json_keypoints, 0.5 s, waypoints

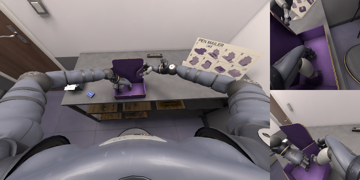R 547 -62 951, -21 83 -52, 97 25 0, 22, tips 14 33 122, 21 68 124, 4 71 124, -13 71 121, -27 73 110. L 473 53 822, -20 3 -98, -35 93 10, 52, tips 15 -13 125, 21 -81 125, 4 -80 125, -13 -81 122, -27 -82 110. Base. Head -3 60. Camera 114 -4 1460, 50 -3 -87, -5 -100 0
{"right": {"points": [572.6, -161.5, 1013.3, 526.9, -67.6, 950.5, 567.2, -57.2, 950.6], "thumb": [14.2, 33.3, 121.9], "index": [20.9, 68.3, 124.4], "middle": [3.8, 71.5, 124.1], "ring": [-12.6, 70.6, 121.4], "little": [-27.0, 72.9, 109.7]}, "left": {"points": [497.0, 49.3, 939.8, 460.9, 86.4, 825.7, 485.8, 19.2, 818.7], "thumb": [15.2, -13.3, 124.6], "index": [21.0, -80.5, 125.0], "middle": [4.0, -80.1, 124.8], "ring": [-12.7, -80.6, 121.6], "little": [-27.1, -82.4, 109.6]}, "base": [0.0, 0.0, 0.000], "head": [-0.052, 1.053]}

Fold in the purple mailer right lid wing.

{"right": {"points": [571.0, -155.4, 1010.4, 544.8, -54.4, 950.2, 565.3, -51.3, 950.1], "thumb": [15.6, 46.1, 118.5], "index": [20.9, 57.9, 122.8], "middle": [3.8, 63.7, 123.2], "ring": [-12.6, 63.8, 121.4], "little": [-27.0, 65.4, 109.7]}, "left": {"points": [497.3, 49.6, 930.2, 458.0, 91.9, 817.9, 485.0, 18.5, 808.5], "thumb": [15.5, -13.5, 124.6], "index": [20.9, -80.7, 125.1], "middle": [2.9, -93.1, 127.8], "ring": [-12.9, -80.7, 121.6], "little": [-27.1, -82.5, 109.6]}, "head": [-0.053, 1.052]}
